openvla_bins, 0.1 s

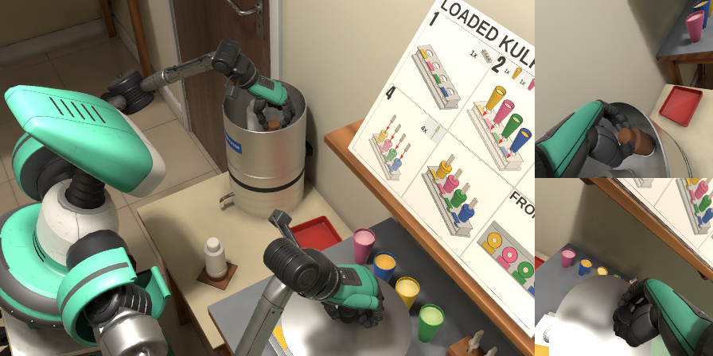R 131 214 981, 2 68 73, 95 -25 20, 25, tips 14 26 124, 22 65 125, 4 67 125, -12 61 122, -28 63 109. L 15 -134 1490, 3 69 73, -100 0 4, 23, tips 17 -29 124, 24 -66 125, 6 -68 125, -10 -43 56, -22 -41 51. Base. Camera 1887, -2 -69 -73

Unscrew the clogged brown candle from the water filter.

128 128 128 128 128 128 26 128 128 128 128 128 128 128 128 128 128 128 128 128 128 128 128 128 128 129 142 143 65 128 129 128 128 128 128 128 127 128 128 128 128 128 128 128 128 128 128
